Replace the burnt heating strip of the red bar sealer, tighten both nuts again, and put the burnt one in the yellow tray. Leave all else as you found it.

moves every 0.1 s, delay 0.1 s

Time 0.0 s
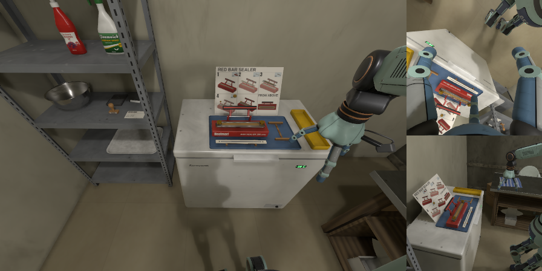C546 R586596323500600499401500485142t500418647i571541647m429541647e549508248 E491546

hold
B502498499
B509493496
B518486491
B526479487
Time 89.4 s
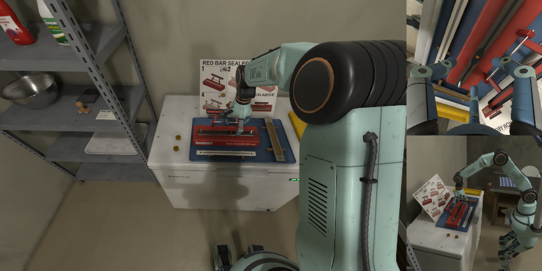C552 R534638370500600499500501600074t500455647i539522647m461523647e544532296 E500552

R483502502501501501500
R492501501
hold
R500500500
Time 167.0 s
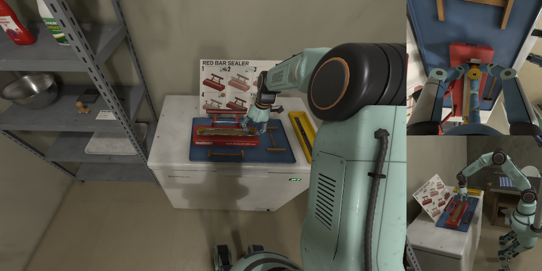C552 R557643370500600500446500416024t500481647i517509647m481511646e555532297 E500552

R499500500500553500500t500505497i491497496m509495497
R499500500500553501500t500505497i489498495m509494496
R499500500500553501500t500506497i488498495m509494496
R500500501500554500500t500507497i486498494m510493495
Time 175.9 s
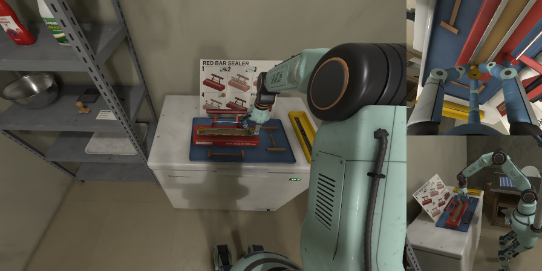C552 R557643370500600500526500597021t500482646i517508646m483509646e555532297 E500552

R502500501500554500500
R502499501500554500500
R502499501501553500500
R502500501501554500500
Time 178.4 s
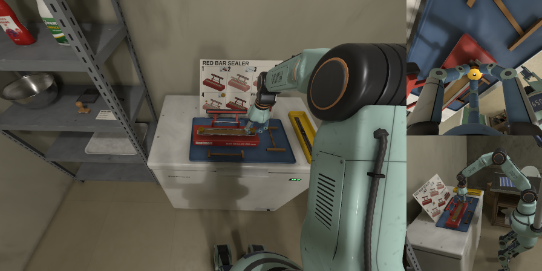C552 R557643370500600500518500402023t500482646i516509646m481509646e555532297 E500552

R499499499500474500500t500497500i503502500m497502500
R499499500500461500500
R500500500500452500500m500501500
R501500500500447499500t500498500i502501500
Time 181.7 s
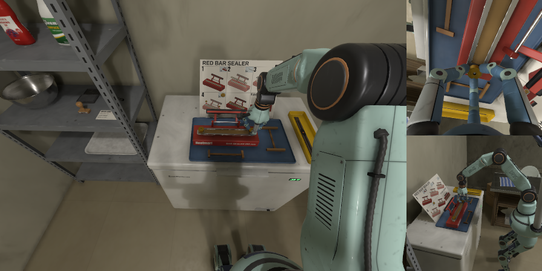C552 R557643370500600500538500592020t500482646i516510646m485508646e555532297 E500552

R500500501500546500500i478487487
R500500501500546500500
R500500501500545501500
R500500501500544501500
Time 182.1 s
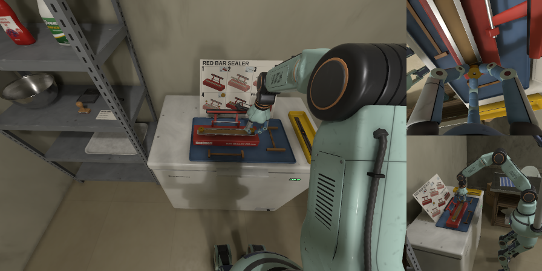C552 R557643370500600500588500547020t500481646i516509646m485507646e555532297 E500552

R500500501500540500500
R500500501500535500500
R501500502500532500500
R501500501500531500500i476491487m519486487
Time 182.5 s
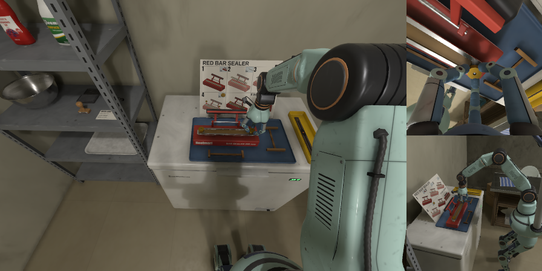C552 R557643370500600500600500493020t500482646i518505646m486511646e555533297 E500552

R500500500500532500500i476494487m518484487
R500500500501532500500i475497488m517481487
R501500500500532500500
R501500500500532500500i474500488m515478487
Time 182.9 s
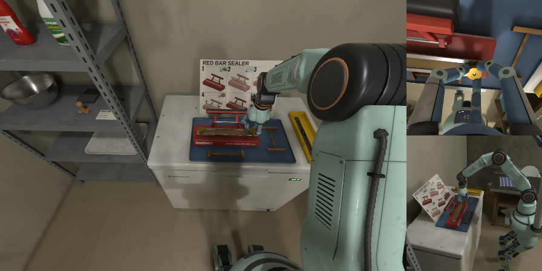C552 R557644370500600500585500448020t500482646i518502646m488514646e555532297 E500552

R501500500500532500500
R501500500500530500500i473502488m514476487
R501500500500519500500i472504488m512473487
Rt501517491i474506488m511470486
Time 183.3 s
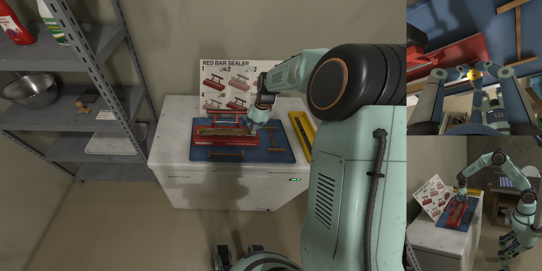C552 R557644370500600500559500419018t500482646i513506645m489516646e555533297 E500552

Ri479501490m511470486
hold
Rt501514494i486499494m512478490
R497500499t500505498i495500498m504494497
Rt500499500i501501500m499501500
Rt500497500i502502500m497501500
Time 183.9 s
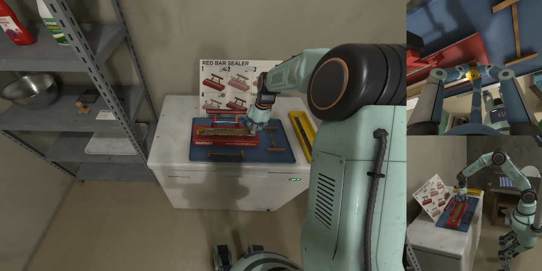C552 R557643370500600500558500419020t500481647i514508646m488516646e555532297 E500552

Rt500495499i503503499m495501500
Rt500483499i515510500m483505500
Rt500473500i529518500m470509500
Rt500476500i528516500
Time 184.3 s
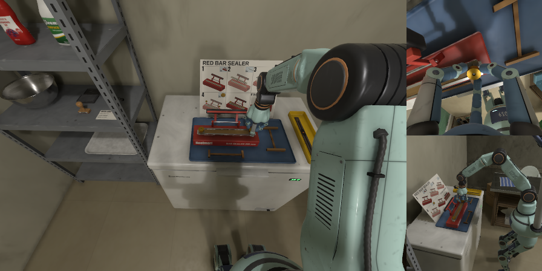C552 R557644370500600500558500419041t500469646i523514646m478519646e555532297 E500552

Ri517509500
Ri505503500m494502500
Rt500498500m498500500
hold
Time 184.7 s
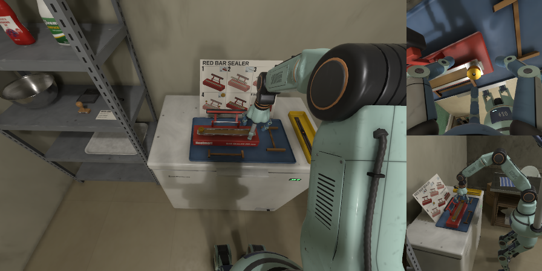C552 R557644370500600500558500419085t500450646i544526646m457525646e555532297 E500552

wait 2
R500498500
R500491500
R500482499500499500500
R501472496500496500500
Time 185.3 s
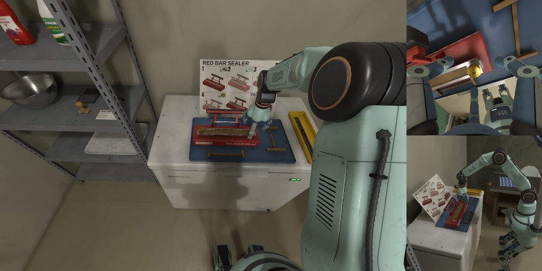C552 R557639370500600500559500419085t500449646i544526646m457525646e555531295 E500552

R502465490500493500500
R503463477500489500500
R504465465500486500500
R506469459500484500500
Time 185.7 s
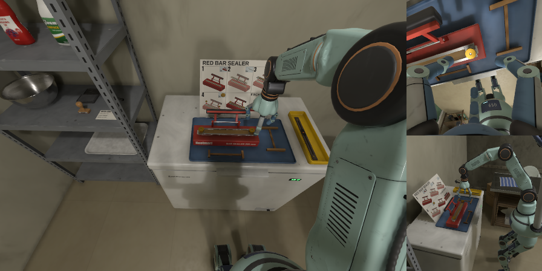C552 R558624360500600501571501429085t500449646i544526646m457525646e555521283 E500552

R507472457499483500500
R506476461499485500500
R504481467499488500500
R503486476499491499500
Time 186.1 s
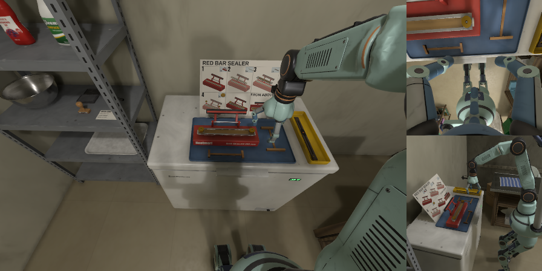C552 R561613344500600501585501447085t500449646i544526646m457525646e555512265 E500552

R502491485499494499500
R501496493499497500500
hold
hold
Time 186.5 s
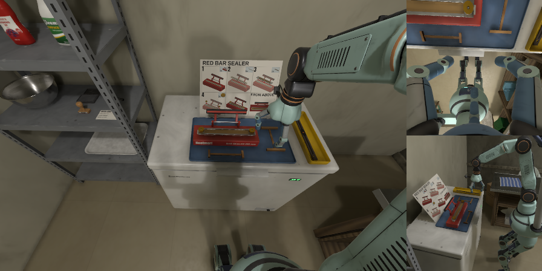C552 R562611339500600500588500452085t500449646i544526646m457525646e555510261 E500552

R500500500
hold
hold
hold
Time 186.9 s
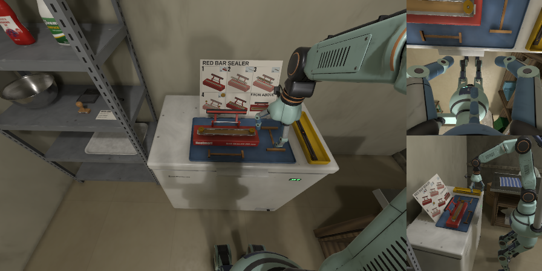C552 R562611339500600500588500452085t500449646i544526646m457525646e555510261 E500552

hold
hold
hold
hold
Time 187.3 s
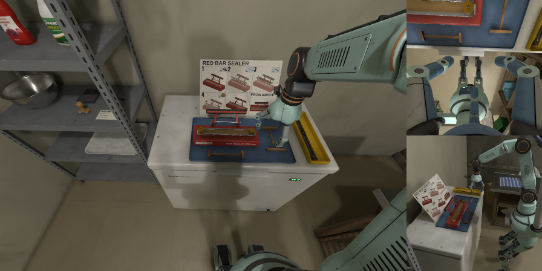C552 R562611339500600500588500452085t500449646i544526646m457525646e555510261 E500552

done
